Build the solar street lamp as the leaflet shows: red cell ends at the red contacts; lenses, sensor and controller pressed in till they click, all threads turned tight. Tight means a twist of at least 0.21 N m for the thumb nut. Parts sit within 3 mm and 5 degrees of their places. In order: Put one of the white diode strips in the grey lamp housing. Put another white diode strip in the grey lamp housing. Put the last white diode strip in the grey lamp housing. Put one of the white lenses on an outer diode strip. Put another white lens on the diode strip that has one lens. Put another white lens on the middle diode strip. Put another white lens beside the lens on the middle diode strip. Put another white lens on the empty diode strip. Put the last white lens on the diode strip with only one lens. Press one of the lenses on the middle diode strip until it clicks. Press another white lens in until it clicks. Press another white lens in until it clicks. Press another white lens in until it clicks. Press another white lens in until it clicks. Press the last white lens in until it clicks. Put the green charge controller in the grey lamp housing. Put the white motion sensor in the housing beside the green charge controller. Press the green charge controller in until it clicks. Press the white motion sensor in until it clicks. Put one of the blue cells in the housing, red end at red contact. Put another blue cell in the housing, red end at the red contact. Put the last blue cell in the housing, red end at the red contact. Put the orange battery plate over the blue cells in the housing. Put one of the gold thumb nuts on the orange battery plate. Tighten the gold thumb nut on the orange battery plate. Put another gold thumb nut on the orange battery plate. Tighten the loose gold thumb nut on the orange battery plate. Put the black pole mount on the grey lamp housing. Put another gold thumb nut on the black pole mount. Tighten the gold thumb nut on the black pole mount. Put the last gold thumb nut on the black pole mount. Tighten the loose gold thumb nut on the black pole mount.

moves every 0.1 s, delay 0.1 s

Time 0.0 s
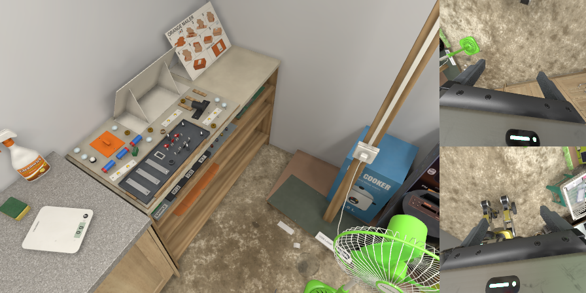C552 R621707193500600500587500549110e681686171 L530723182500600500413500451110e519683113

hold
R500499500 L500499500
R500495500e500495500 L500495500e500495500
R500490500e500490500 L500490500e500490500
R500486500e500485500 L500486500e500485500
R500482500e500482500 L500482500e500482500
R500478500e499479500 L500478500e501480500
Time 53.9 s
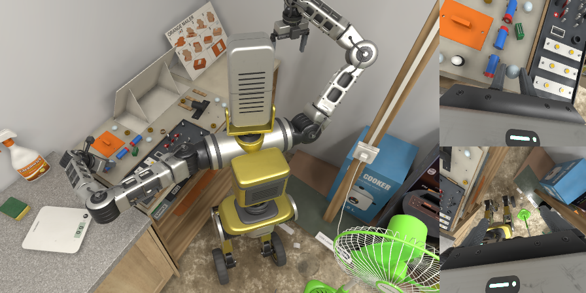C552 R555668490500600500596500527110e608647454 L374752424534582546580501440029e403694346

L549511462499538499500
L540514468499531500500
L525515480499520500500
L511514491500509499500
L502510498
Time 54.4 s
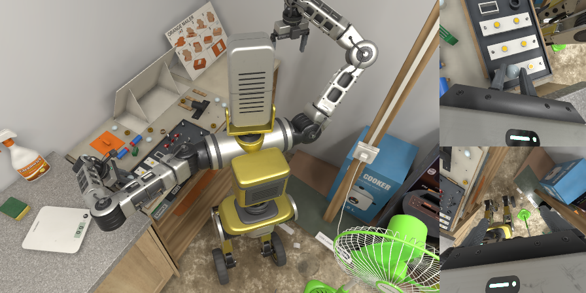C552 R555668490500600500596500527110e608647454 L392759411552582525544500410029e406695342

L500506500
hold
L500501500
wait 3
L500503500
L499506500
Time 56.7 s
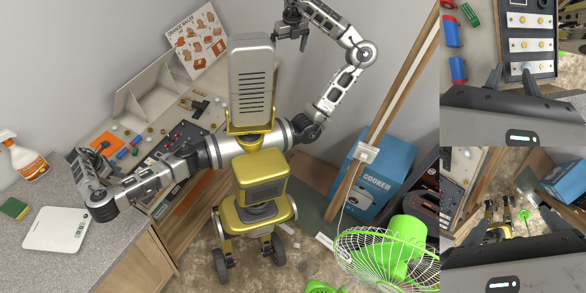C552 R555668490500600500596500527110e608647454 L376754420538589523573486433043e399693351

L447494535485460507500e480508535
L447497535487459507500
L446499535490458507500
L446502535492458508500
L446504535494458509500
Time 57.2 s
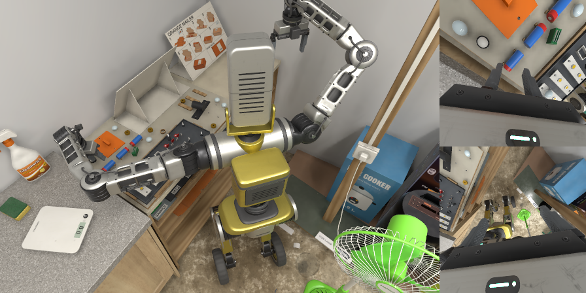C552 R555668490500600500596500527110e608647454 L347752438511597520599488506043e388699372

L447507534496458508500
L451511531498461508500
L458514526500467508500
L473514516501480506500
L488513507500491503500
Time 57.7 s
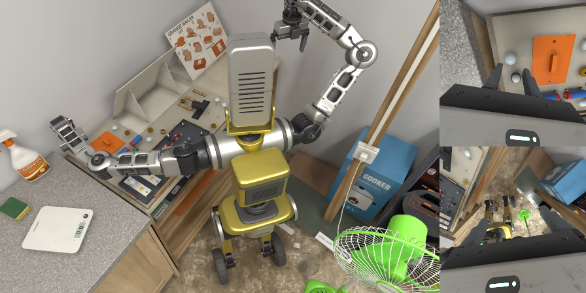C552 R555668490500600500596500527110e608647454 L324758451488598516577499563043e385707395

L496510501500497502500
L499506501
L499503500
hold
hold
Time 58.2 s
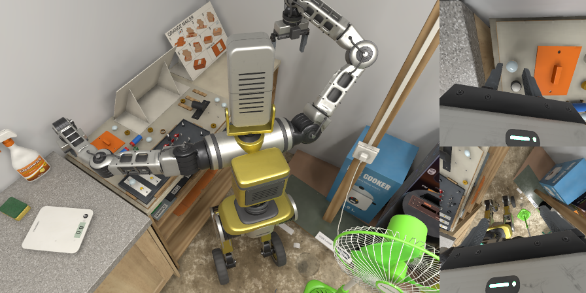C552 R555668490500600500596500527110e608647454 L323761452486598516576500565043e386707396

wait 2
L500511500
L500521500
L500523500
L501519500
L501512500
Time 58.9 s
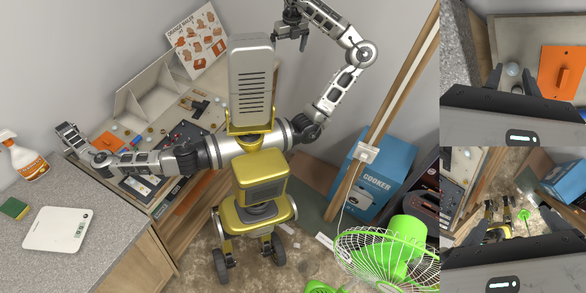C552 R555668490500600500596500527110e608647454 L323769452486598516576500565043e386710397

hold
hold
hold
hold
L500500500500500499460
L500500500500500499460
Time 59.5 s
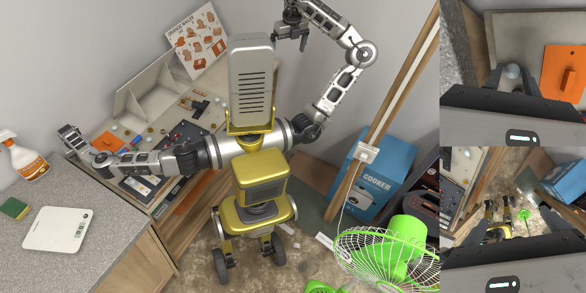C552 R555668490500600500596500527110e608647454 L323771452487598516576500565029e386710397

L500500500500500500471
hold
hold
hold
L500490500500501500500
L504480498500504500500
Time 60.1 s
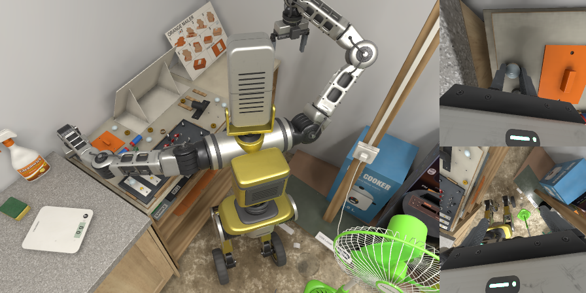C552 R555668490500600500596500527110e608647454 L323771452487598516576500565029e386710397

L516472490500517500500
L529469482500531500500
L538475476500539500500
L542483474499543499500
L543488474499544499500
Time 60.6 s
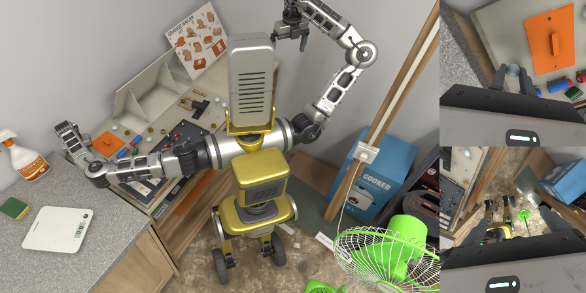C552 R555668489500600500596500527110e608647454 L336757444494598520597501523029e387701376

L543491473500544499500e509485464
L542494472500544499500
L542496473500545499500
L542497472499545499500
L542497472499544499500
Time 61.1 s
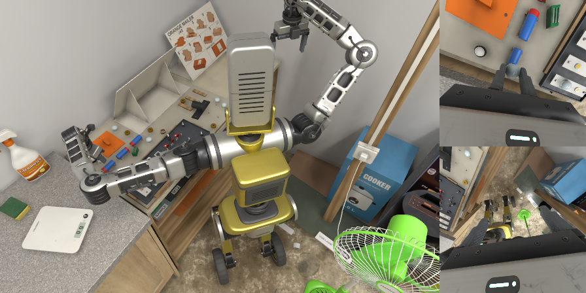C552 R555668490500600500596500527110e608647454 L360753431511598517583501445029e394693360

L542499472500544499500
L541501471500544499500e513494479
L540501471500544499500e514497478
L540502471499544500500e514496480
L540505471499544500500e514495482
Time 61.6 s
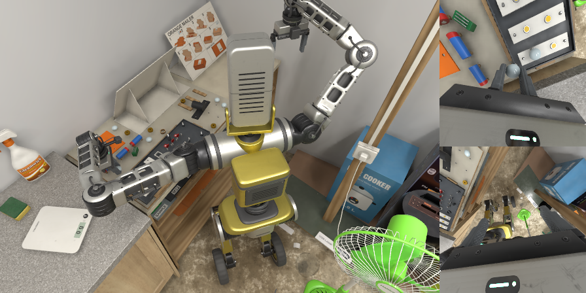C552 R555668490500600500596500527110e608647454 L382752416520598504517501401029e402690348

L539507472499543499500e514495483
L535509474500540499500e514496485
L530512478500534499500e512496487
L519513486500522500500e506499495
L509513494500510500500
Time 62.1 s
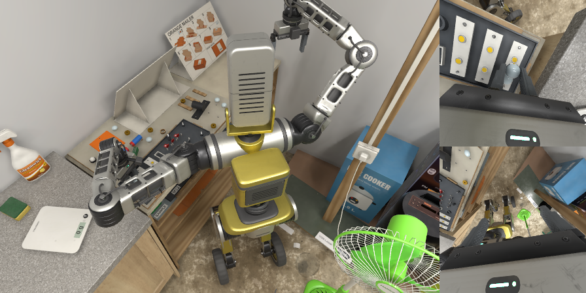C552 R555668490500600500596500527110e608647454 L401757404517598489448500414029e409688341

L502510498
L500506499500501500500
L500503500
hold
hold
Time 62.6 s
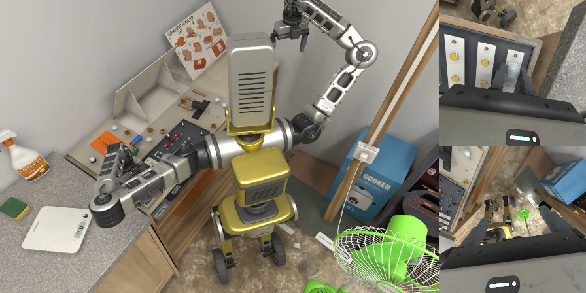C552 R555668490500600500596500527110e608647454 L403761403517598488443500418029e408688341

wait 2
L499503500
L498506500499500499500
L499509500
L500510500
L500507499
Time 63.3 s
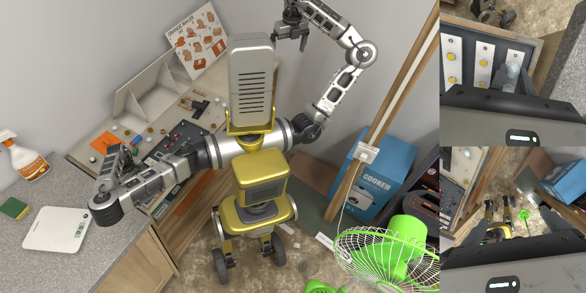C552 R555668490500600500596500527110e608647454 L402764403518598488443500418029e407688343

hold
hold
L500502500500500500514
L500501500
L500500500
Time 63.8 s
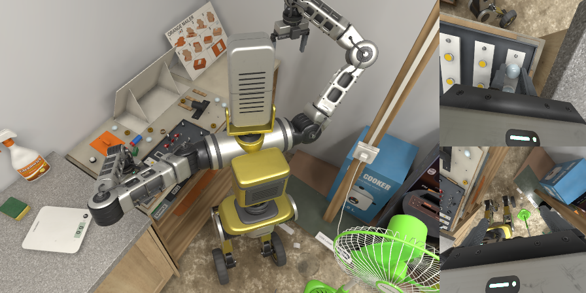C552 R555668490500600500596500527110e608647454 L402765403517598488443500418042e407688343

L500497500500499500500
L498489503500497501500
L494482510501493502500
L485479529502480504500
L476480549503466505500
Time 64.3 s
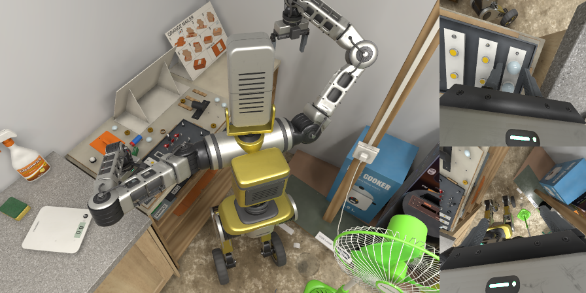C552 R555668489500600500596500527110e608647454 L400759406516598490451499413043e405688344

L470484560503458505500e472515535
L469489563504456505500e473517540
L468492563505455504500e477515540
L468495563507455502500e481515541
L468497564508455500500
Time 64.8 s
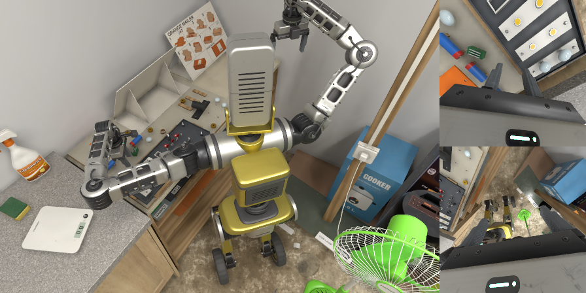C552 R555668490500600500596500527110e608647454 L383752438509599507527505404043e391697365

L467498564508455499500
L467500563508455497500
L467502563509456496500
L467503564510456494500
L468505563511457493500e501512551
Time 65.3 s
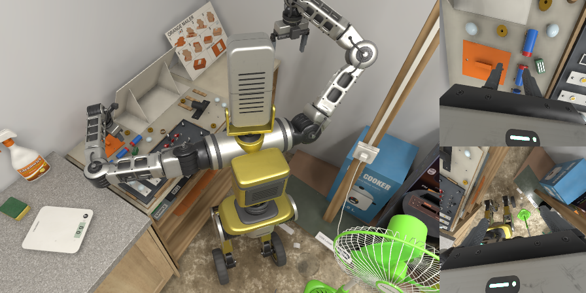C552 R555668490500600500596500527110e608647454 L364752471500597526590511457043e385706391

L469508559511459492500e505509549
L472511552510464492500
L481515534507476495500
L490515517504488498500
L495512505
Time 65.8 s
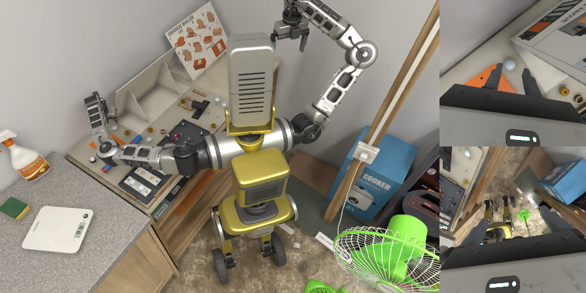C552 R555668490500600500596500527110e608647454 L350758497493592540598500518043e388711411

L498507501
L499504500
hold
hold
hold
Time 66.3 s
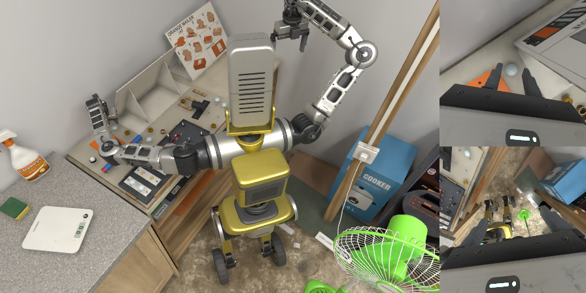C552 R555668490500600500596500527110e608647454 L349760497492591540598500519043e388711412

hold
L500511500
L501521500
L501524500
L500520500
L500511500
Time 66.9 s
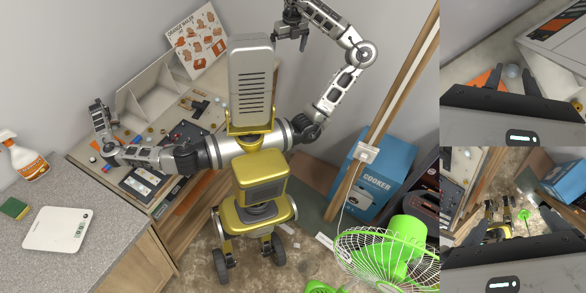C552 R555668490500600500596500527110e608647454 L349769497492591540598500519043e389714412

hold
hold
hold
L500500500500500500460
L500500500500500500460
L500500500500500500469
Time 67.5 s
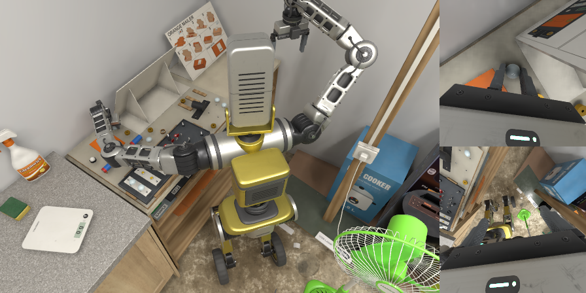C552 R555668490500600500596500527110e608647454 L350770497492591540598500519029e389715412

hold
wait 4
L501490499500501500500
L504479494500503500500
L514470478500511500500
L526468461500520500500
